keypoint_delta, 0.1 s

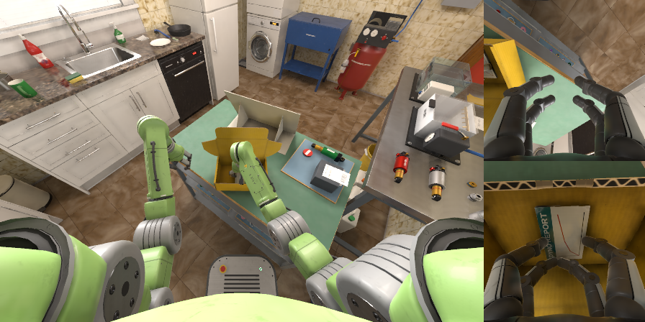R 1 721 439, 0 97 24, -100 -1 2, 51, tips 18 -33 146, 18 34 146, -18 -6 141, -18 -18 144. L -271 592 405, 0 99 17, -100 -1 1, 30, tips 18 23 146, 18 -23 147, -18 -23 146, -18 23 147. Base. Head 0 54. Camera 1558, 0 81 58, 100 0 0

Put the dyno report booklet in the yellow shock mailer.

R500500500485500501515500500t501504499i500493499m500508502r500497501 L500500500505500500496500500t500499500i500500500m500500500r500500500 B500500500
